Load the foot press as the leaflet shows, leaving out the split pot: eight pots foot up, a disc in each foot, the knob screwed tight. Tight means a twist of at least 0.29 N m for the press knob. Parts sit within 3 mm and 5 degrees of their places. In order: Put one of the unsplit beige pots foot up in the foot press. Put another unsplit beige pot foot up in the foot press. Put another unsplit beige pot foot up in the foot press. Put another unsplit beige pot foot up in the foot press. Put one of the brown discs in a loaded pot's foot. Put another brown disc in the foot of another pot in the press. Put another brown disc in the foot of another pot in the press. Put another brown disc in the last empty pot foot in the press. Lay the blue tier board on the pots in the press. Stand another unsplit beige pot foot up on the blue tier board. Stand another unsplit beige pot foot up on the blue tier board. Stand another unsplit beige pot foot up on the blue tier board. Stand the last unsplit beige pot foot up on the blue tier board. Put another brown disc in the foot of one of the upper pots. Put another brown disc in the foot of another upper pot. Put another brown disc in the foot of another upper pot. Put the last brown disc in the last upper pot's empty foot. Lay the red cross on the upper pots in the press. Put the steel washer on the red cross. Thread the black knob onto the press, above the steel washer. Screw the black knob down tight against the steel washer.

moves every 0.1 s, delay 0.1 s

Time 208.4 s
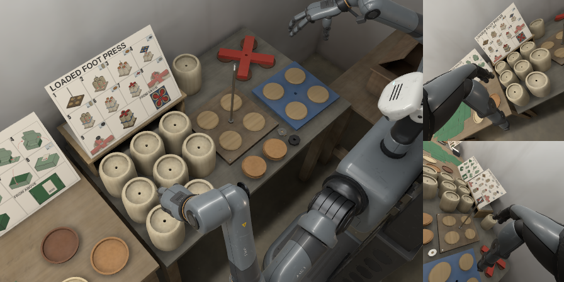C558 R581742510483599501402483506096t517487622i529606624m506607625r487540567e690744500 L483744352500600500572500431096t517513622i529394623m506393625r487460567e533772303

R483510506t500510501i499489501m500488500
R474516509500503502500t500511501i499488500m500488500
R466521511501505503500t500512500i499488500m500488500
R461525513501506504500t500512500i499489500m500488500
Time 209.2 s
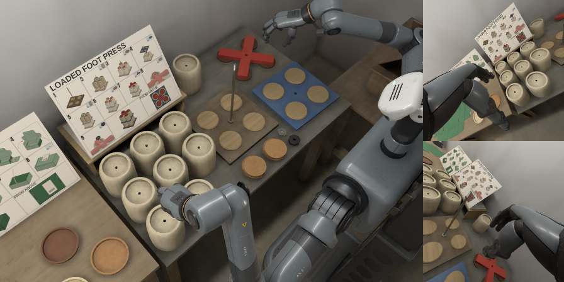C558 R554759518477597505404477517045t517515624i526576625m506577625r487540567e674752508 L483744352500600500572500431096t517513622i529394623m506393625r487460567e533772303

R457528515502507505500t500507500i500495500m500495500
R457528516501507505500t500503500m500497500
R458529517501507505500i500498500m500499500
R457528518502507505500t500508498i500495499m500495499r500500498
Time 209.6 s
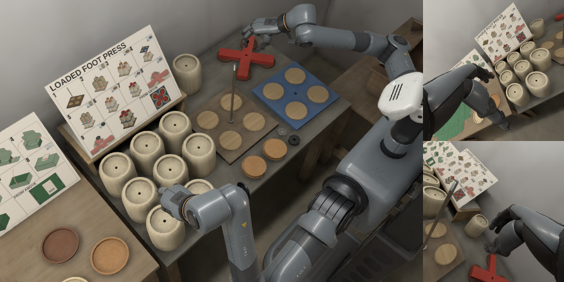C558 R535771524472596509408471526031t517522624i526570625m506571625r487540567e658761510 L483744352500600500572500431096t517513622i529394623m506393625r487460567e533772303

R458528518502507505500t500502500i500500499m500499500r500501500
R458528518502507505500i500501500r500500501
R458529517502507505500r500500501
R457530514502507505500
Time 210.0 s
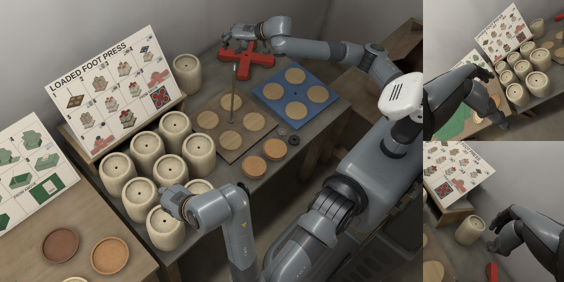C558 R516783531468594514413465534028t517525624i526569624m506569625r487540567e642769507 L483744352500600500572500431096t517513622i529394623m506393625r487460567e533772303

R457531510502507505500
R457532506501507505500
R458530502501507505500
R462528499502507504500
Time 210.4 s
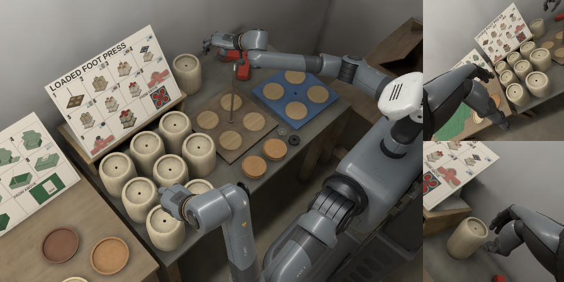C558 R497796535464591518419460542029t517524624i526570625m506570625r487540567e625775500 L483744352500600500572500431096t517513622i529394623m506393625r487460567e533772303

R470523497502506503500
R479517496501504503500
R487510498
R495506500
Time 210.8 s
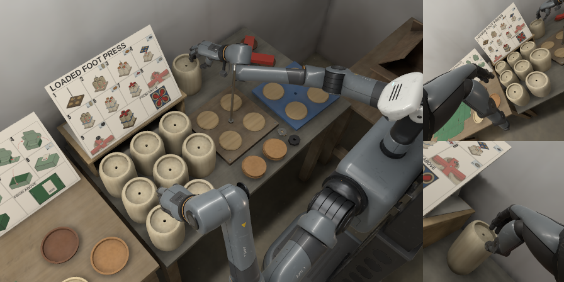C558 R485805533462590523423456546029t517524624i526570625m506570625r487540567e611778490 L483744352500600500572500431096t517513622i529394623m506393625r487460567e533772303

R499503500500501501500
hold
R500500500
hold
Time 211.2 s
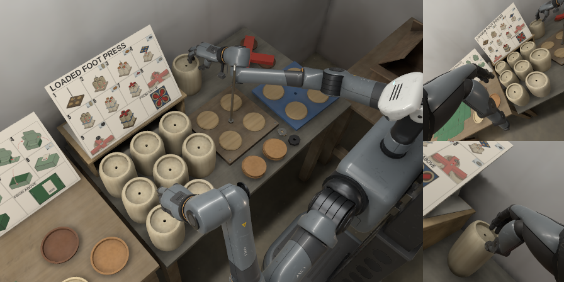C558 R484806533461589523424455547029t517524624i526570625m506570625r487540567e609778489 L483744352500600500572500431096t517513622i529394623m506393625r487460567e533772303

hold
R501508501
R501515501
R500518501
R500516500
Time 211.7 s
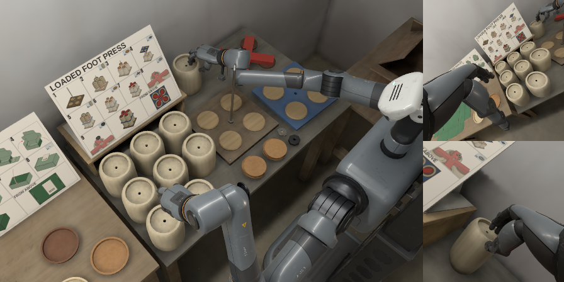C558 R484810533461589523424455547029t517524624i526570625m506570625r487540567e609780488 L483744352500600500572500431096t517513622i529394623m506393625r487460567e533772303

R500515499
R500512500
hold
R501502500
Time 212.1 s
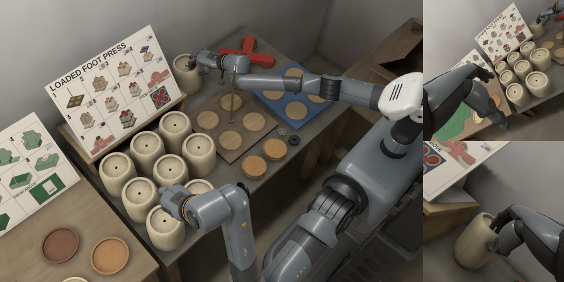C558 R484816533461589523424455547029t517524624i526570625m506570625r487540567e608782486 L483744352500600500572500431096t517513622i529394623m506393625r487460567e533772303

hold
Rt500506500i500495500m500495500
hold
Rt500506500i500495500m500495500
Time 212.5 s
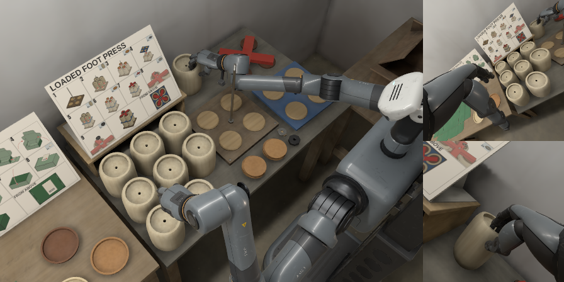C558 R485816533461589523424455547024t517527624i525567625m506567625r487540567e608782485 L483744352500600500572500431096t517513622i529394623m506393625r487460567e533772303

Rt500500499i500495500m500495500
Ri500495500m500495500
Ri499495500m500494500
Rt500499500i500500499m500494499
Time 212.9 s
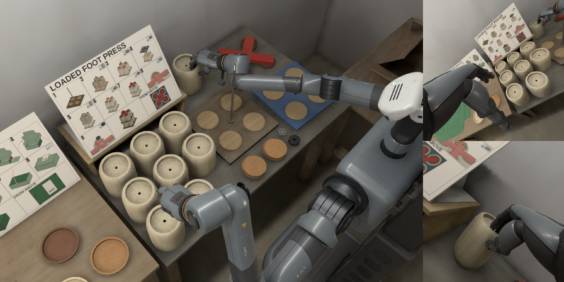C558 R484815533461589523424455546018t517528623i525562625m506563625r487540567e608782486 L483744352500600500572500431096t517513622i529394623m506393625r487460567e533772303

Rm500493499
Ri500501500m500495499
Rt500507499i500495500m500495498r500500499
Rt501515496i499491498m500492495r500500497
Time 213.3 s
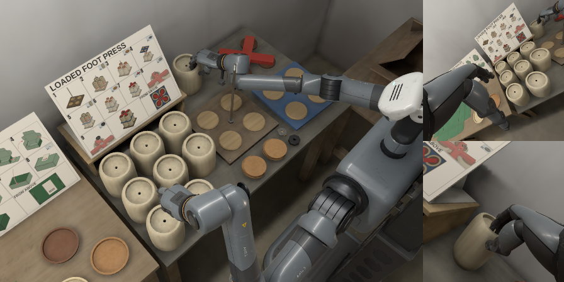C558 R484815533461589523424455546018t517527623i525563625m506561626r487540567e608782486 L483744352500600500572500431096t517513622i529394623m506393625r487460567e533772303

Rt502520494i499488496m500489494
Rt502518494r500500497
Rm500488495r500500497
Rr500500497
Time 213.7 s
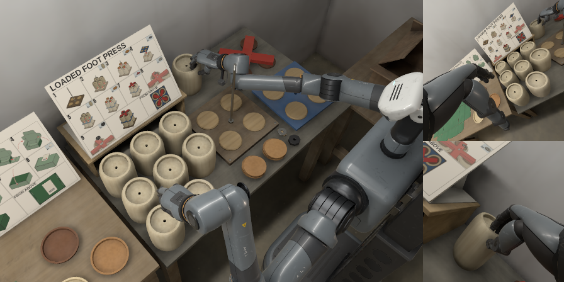C558 R484815533461589523424455546013t517530623i525560624m506560625r487540563e608782486 L483744352500600500572500431096t517513622i529394623m506393625r487460567e533772303

R500502500r500500497
Rr500500497
R500500500
R500498500r500501498
R500492500
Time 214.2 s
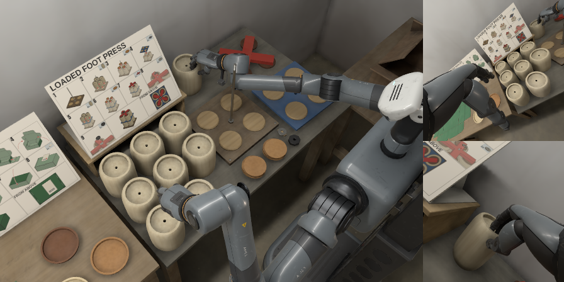C558 R484815533461589523424455546013t517530623i525560624m506560625r487540559e608782486 L483744352500600500572500431096t517513622i529394623m506393625r487460567e533772303

R500484500e503493507
R504477501t502518495i499489497m500490496r500501498e507492511
R510475504
R518472507
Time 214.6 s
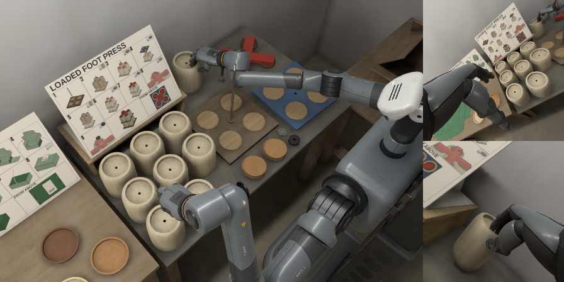C558 R485810534462590523424455547013t517530623i525559625m506559625r487542558e609779488 L483744352500600500572500431096t517513622i529394623m506393625r487460567e533772303

R526468508
R533469505
R537474500
R539483492
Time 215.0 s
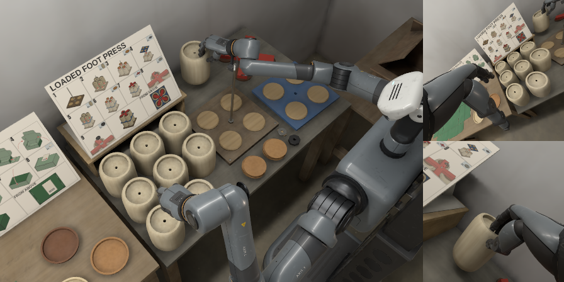C558 R495798537462589523424455547013t517529623i525559625m506559625r487542556e620779496 L483744352500600500572500431096t517513622i529394623m506393625r487460567e533772303

R540492485e542508511
R540501478e543510507
R541507471
R538512466
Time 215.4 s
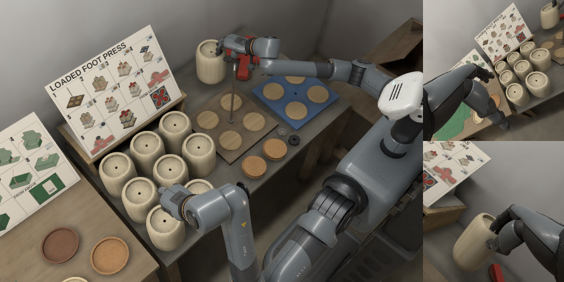C558 R512794532461589523424455547013t517529623i525559625m506559625r487542556e638782501 L483744352501600500572500431096t517513622i529394623m506393625r487460567e533772303

R531515462
R525518461
R520518465
R515515472
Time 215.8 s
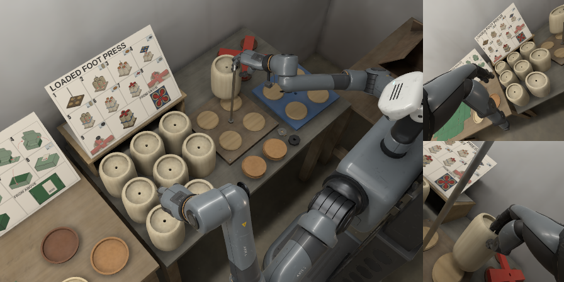C558 R526801516461589523424455547013t517529623i525559625m506559625r487542556e652790498 L483744352500600500572500431096t517513622i529394623m506393625r487460567e533772303

R511510480e510506495
R507506488
R503503494
hold
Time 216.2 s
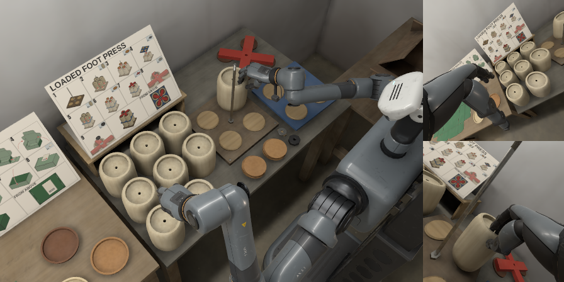C558 R532806508461589523424455547013t517529623i525559625m506559625r487542556e657794496 L483744352500600500572500431096t517513622i529394623m506393625r487460567e533772303

hold
hold
R500502500500500502500
R500505500
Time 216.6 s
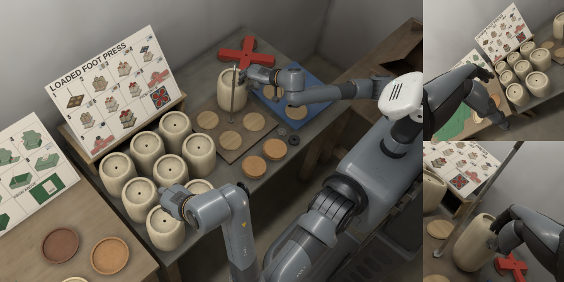C558 R532806507461589523424455547013t517529623i525559625m506559625r487542556e657794495 L483744352500600500572500431096t517513622i529394623m506393625r487460567e533772303

R501506499500500502500
R501505499
R501505500
R500504500
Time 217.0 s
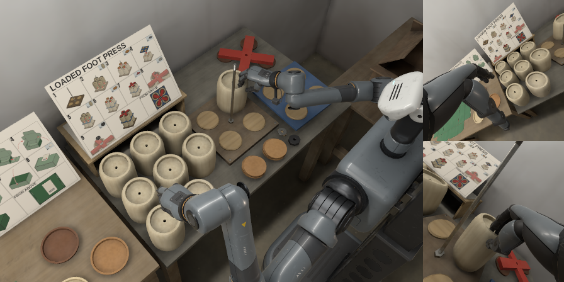C558 R532809507460589522425454547013t517529623i525559625m506559625r487542556e658796494 L483744352500600500572500431096t517513622i529394623m506393625r487460567e533772303

R500502500
R500501500500500500500t502515496i499492497m500493497r500501500
Rt501505499i500497499m500498499r500501500
Rt500499500i500501500m500501500r500499500
Rt500499500i500501500m500501500r500499500
